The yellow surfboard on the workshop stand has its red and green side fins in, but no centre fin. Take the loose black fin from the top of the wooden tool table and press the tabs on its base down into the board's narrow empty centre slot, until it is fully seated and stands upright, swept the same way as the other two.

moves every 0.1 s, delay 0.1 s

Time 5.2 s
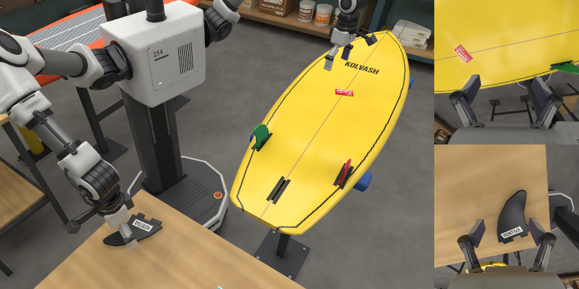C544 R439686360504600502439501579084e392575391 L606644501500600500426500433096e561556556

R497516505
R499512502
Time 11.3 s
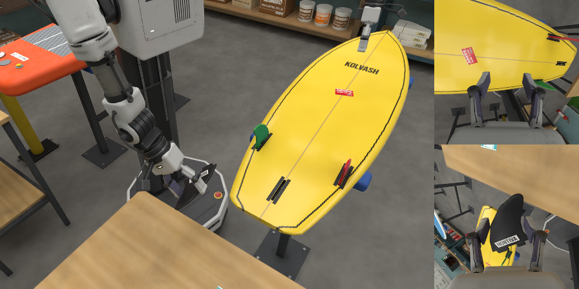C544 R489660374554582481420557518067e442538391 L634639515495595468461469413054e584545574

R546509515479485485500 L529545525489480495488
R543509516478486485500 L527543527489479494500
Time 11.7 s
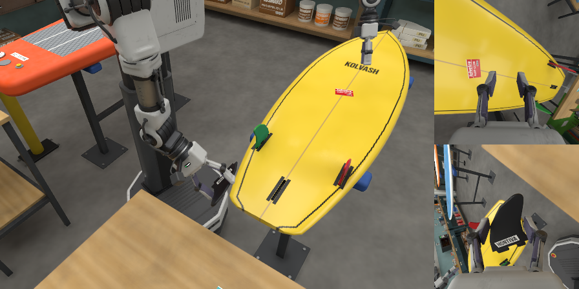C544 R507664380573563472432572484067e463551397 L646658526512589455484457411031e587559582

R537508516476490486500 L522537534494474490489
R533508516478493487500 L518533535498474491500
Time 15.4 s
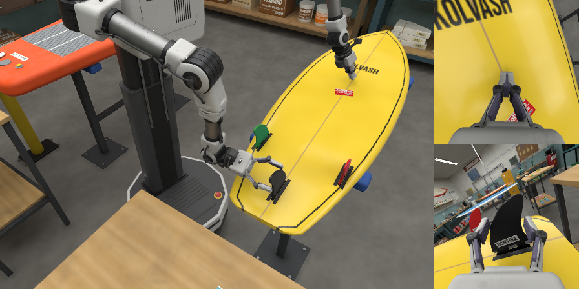C544 R543684403583497445452544424067e490607430 L653693560553585503548474416000e592575570

R500502499501500502500 L498500500
R499503499501500502500 L498500501
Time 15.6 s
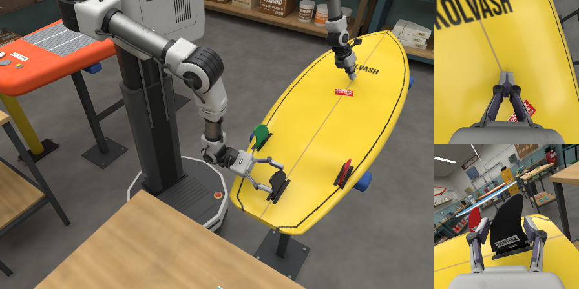C544 R544685403583499445451545425067e490607430 L653693560553585503548473417000e592576570

R500503500501500502500 L499500501
R500503500501500502500 L498500500
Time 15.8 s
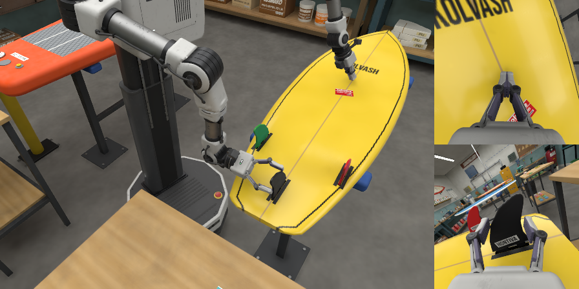C544 R544685403584500445451544425067e490607430 L653694560553585503548473417000e592576569

R499502500501500501500
hold
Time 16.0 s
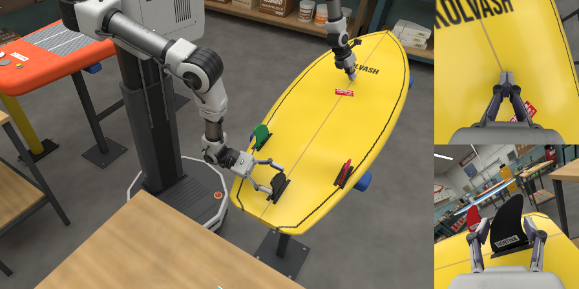C544 R544686403583502445450544426067e490607430 L653694561553585503548473417000e592576569

R498499499
hold
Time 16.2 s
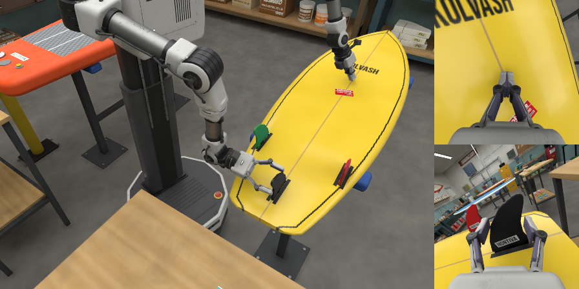C544 R544686403584502445450545426067e490607430 L653694560553585503548473417000e593576569

hold
R499501499 L499501500
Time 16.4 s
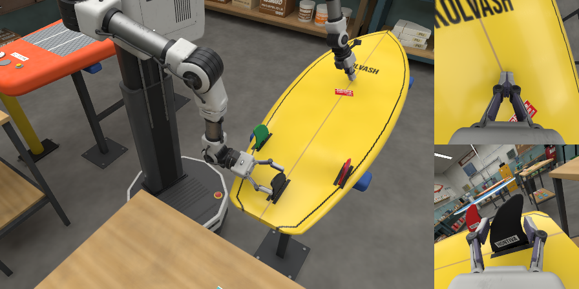C544 R544686403584502445450545426067e490607430 L653694560553585503548473417000e593576569

R499502499 L500504500
R498503499500500501500 L500506500
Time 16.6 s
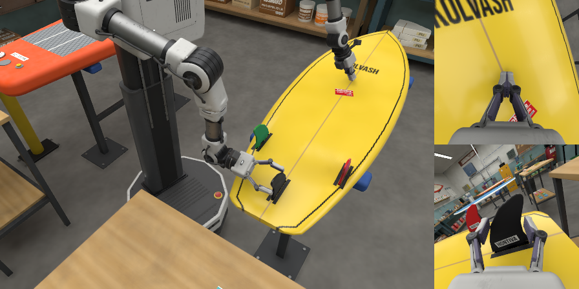C544 R544687403584502445450545426067e490608430 L653695560553585503548473416000e593577567

R498504500 L500505501
R499505500 L500506501
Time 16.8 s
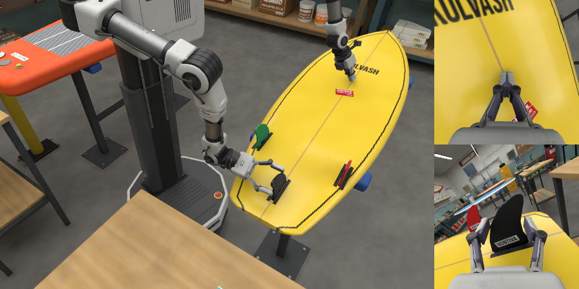C544 R544687403584502445451545426067e490608430 L654695560553585503548473416000e593577567

R500507500
R500508499500500503500
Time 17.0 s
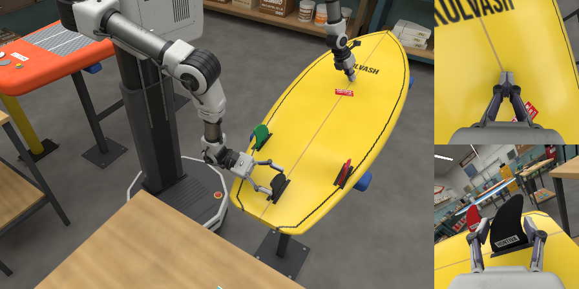C544 R544687403584501445451546426067e489608430 L653695560553585503548473417000e593578566

R500509499
R499509498501500503500
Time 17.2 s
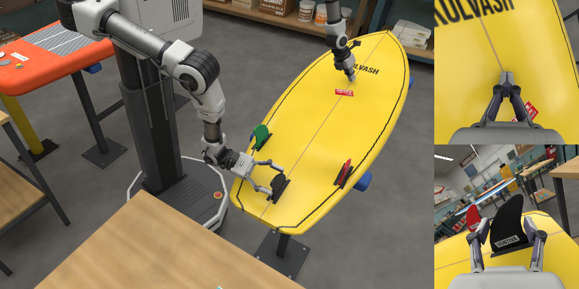C544 R544687403584501445451545426067e489609430 L653695561553585503548473417000e593578565

hold
hold
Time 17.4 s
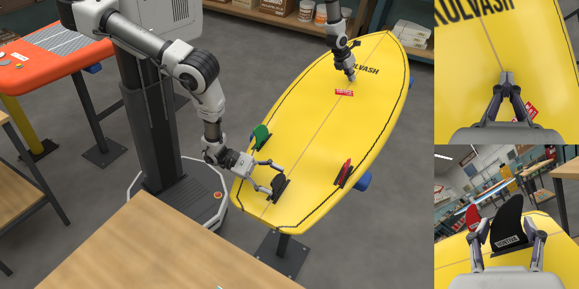C544 R544687403584502445450545426067e489609430 L653695561553585503548473417000e593578565

R499507498
R499505499
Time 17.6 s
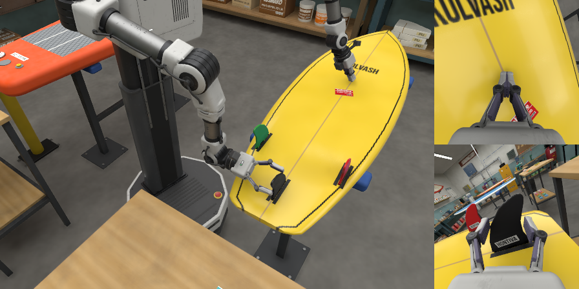C544 R544687403584502445450545426067e489609430 L653695561553585503548473417000e593578565

R499504499500500502500
R498502499
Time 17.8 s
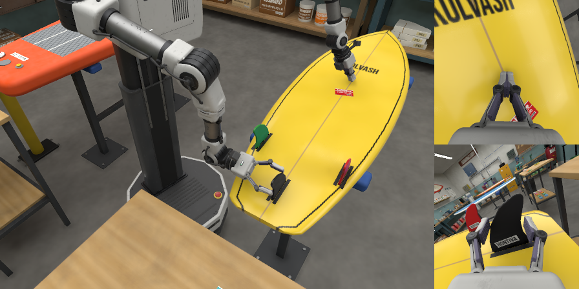C544 R544687403584502445450545426067e490608430 L653695560553585503548473417000e593578566

R498500499500500501500
R498498499
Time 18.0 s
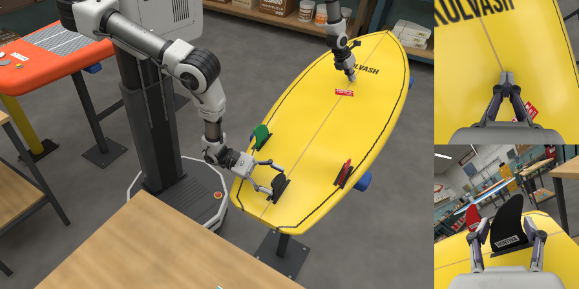C544 R544687403584502445450545426067e490608430 L653695560553585504548474416000e593578566

hold
hold
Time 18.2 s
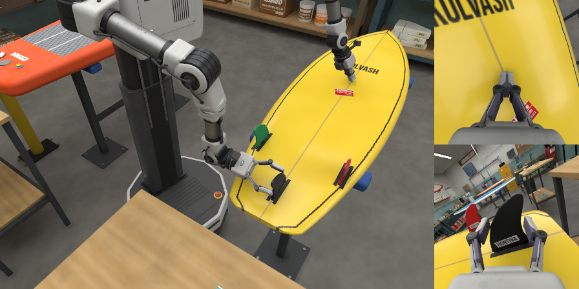C544 R544687403584503445450545426067e490608430 L653695560553585504548474416000e593578566

R500499501500500500500
hold
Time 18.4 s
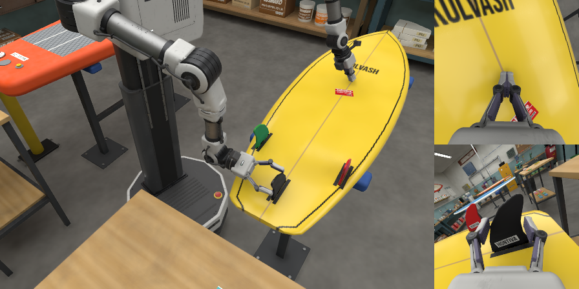C544 R544687403584503445450545426067e490607430 L653695560553585504548474416000e593578566

hold
hold
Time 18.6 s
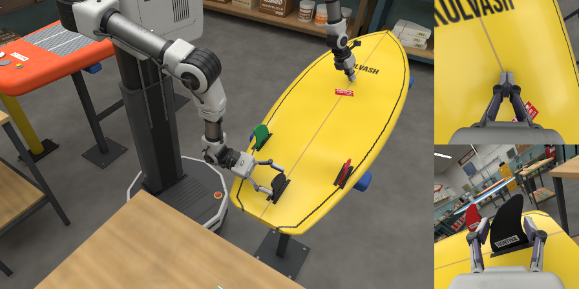C544 R544687403584503445450545426067e490608430 L653695560553585504548474416000e593578566

R501500500
hold
hold
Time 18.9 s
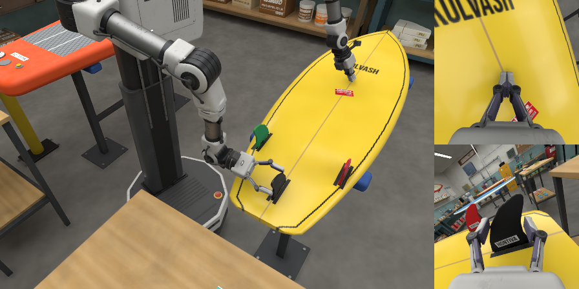C544 R544687403584503445450545426067e490607430 L653695560553585504548474416000e593578566

hold
R500500500500500500525 L501505500
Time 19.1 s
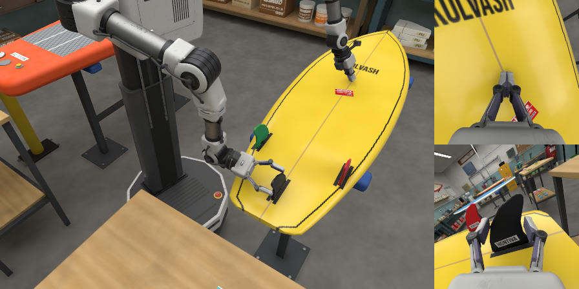C544 R544687403584503445450545426067e490607430 L653695560553585504548474416000e593578566

R499499500 L501503500
R497499500499500500500 L501499500
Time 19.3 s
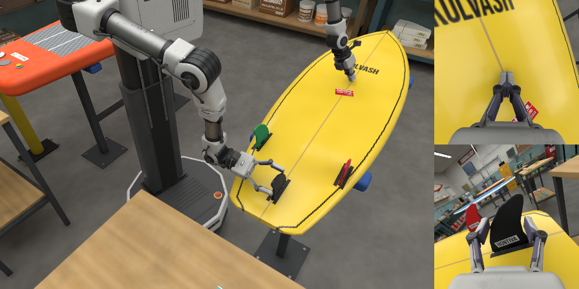C544 R544687403584503445450545426073e490607430 L653695560553585504548474416000e593578566

R493498502 L500493500
R487497504 L499486501500500499510
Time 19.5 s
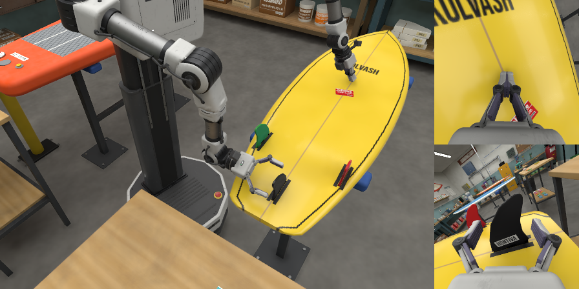C544 R544687403584503445450544426092e490607430 L654695560552585504548474416000e593577567

R478492504 L498477501
R469488501 L497471501500500499538
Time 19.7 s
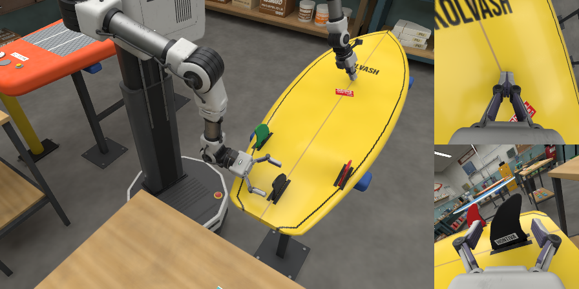C544 R542686404584503445450544426092e490606430 L654693560553585504548474416004e592576569

R464482494 L498470501
R464479488 L498473500500500500540
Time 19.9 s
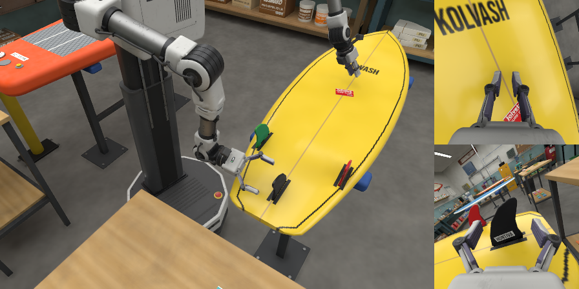C544 R533682404584503445450544426092e490603427 L654686561553585504548473416038e590571578

R469478484 L499478500500500500529
R475481484 L499482500500500500540
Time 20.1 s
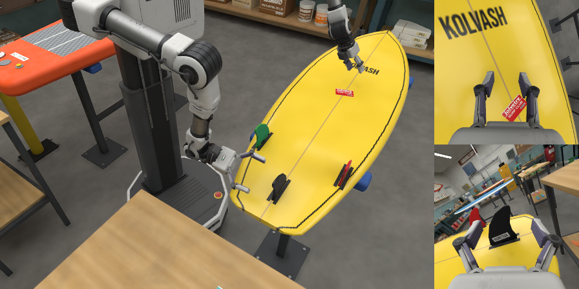C544 R527678401584503446450544426092e489599423 L654681560553585504548474416068e588569583

R482485487500501499500 L499486501500500500527
R488490491 L498489501
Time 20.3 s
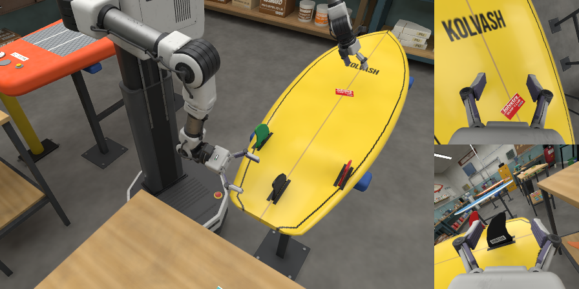C544 R523675398584503445450545426092e487596419 L654678560553585504548474416096e586569587

R493494495
hold
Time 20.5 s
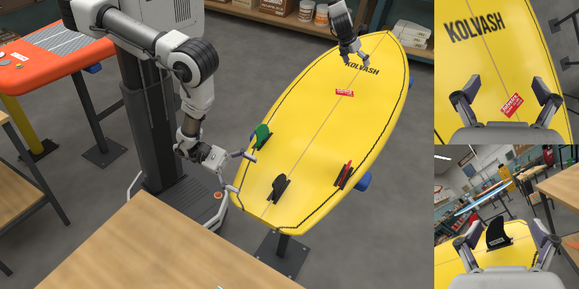C544 R522674397583503445450545426092e487595418 L654677560553585504548474416096e586569589

hold
hold
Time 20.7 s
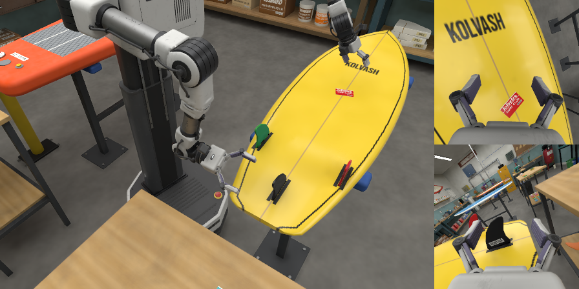C544 R522673397583503445450545426092e487595418 L654677561553585504548474416096e586569589

hold
hold
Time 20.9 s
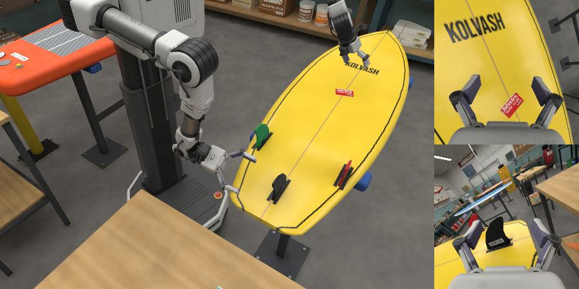C544 R522674397583503445450545426092e487595418 L654677560553585504548474416096e586569589

hold
L498498501
